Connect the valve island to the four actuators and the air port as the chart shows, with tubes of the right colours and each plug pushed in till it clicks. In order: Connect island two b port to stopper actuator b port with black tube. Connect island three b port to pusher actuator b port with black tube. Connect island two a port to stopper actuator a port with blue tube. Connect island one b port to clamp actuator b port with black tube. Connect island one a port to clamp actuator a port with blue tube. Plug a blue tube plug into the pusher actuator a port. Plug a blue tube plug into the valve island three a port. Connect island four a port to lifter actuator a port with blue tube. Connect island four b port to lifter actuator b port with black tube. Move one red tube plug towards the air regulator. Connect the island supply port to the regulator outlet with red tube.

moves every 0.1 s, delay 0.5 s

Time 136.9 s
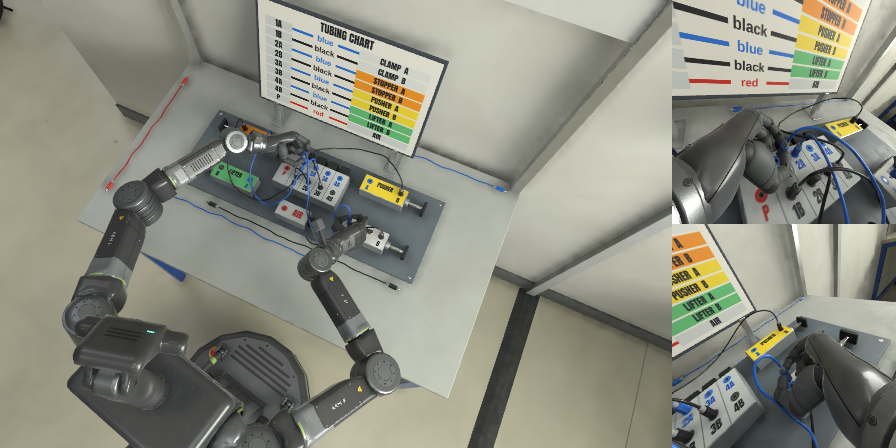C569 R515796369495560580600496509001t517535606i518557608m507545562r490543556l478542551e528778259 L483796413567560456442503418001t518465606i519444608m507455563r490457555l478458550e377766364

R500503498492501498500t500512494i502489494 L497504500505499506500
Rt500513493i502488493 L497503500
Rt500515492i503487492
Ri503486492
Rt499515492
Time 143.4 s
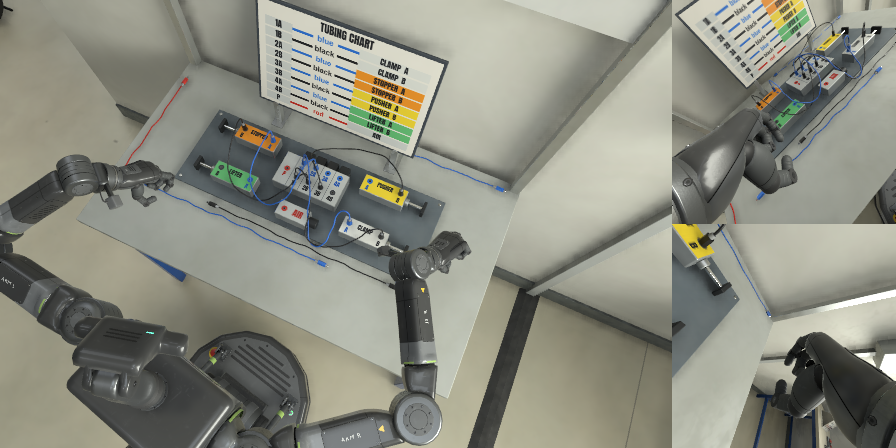C569 R584773330556580481545490589013t517527606i518567608m506543574r490540566l479539560e544740239 L392764370512598487429500430013t518473607i518434608m507457574r490460566l478460559e302742326

hold
R500499499
hold
hold
B506497503
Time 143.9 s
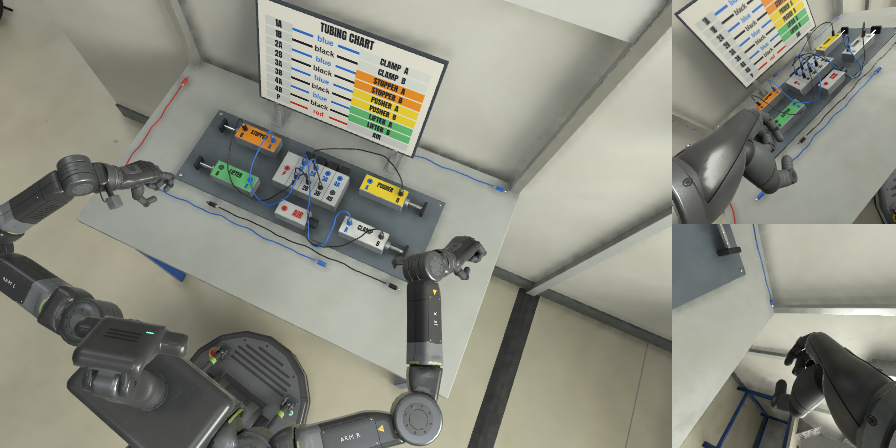C569 R592772327565571474537500593013t517527606i518567608m506543574r490540566l479539560e544739239 L392764370512598487429500430013t518473607i518434608m507457574r490460566l478460559e302742326

B516491507
B527484513
B537478518
R505504501499500501500 B545474521
B551470524
B554469526
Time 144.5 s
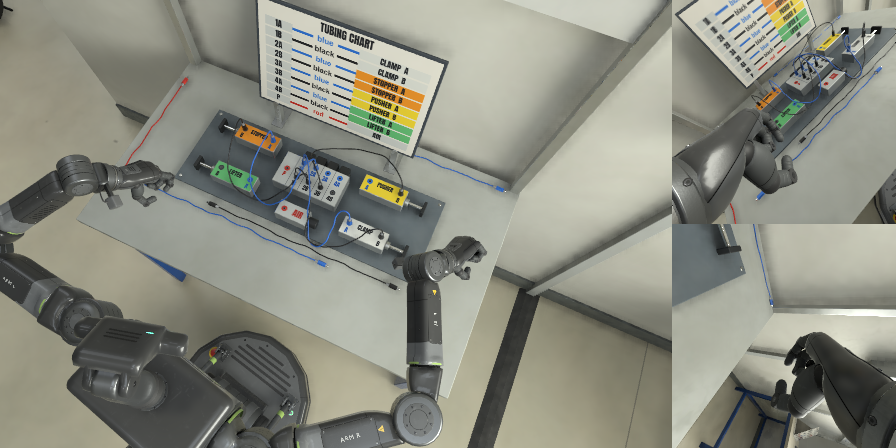C569 R592771328566571475536499593013t517527606i518567608m506543574r490540566l479539560e547739241 L392763371513598488429500429013t518473607i518434608m507457574r490460566l478460559e304742327

B553470525
B551471524
B547473522
B540477519
R498497498 B532481516
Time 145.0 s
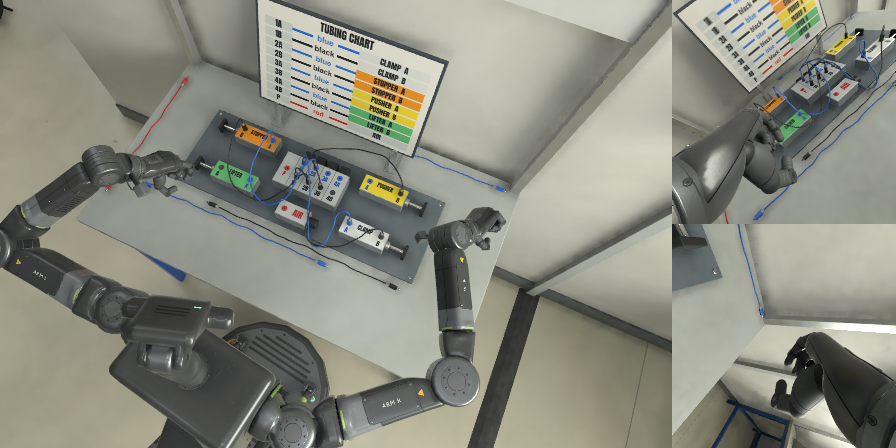C569 R611772354568571480529500596013t517527606i518567608m506543574r490540566l479539560e573739265 L407764381513598488435500424013t518473607i518434608m507457574r490460566l478460559e324742330

B521487511
B511494505
hold
hold
hold
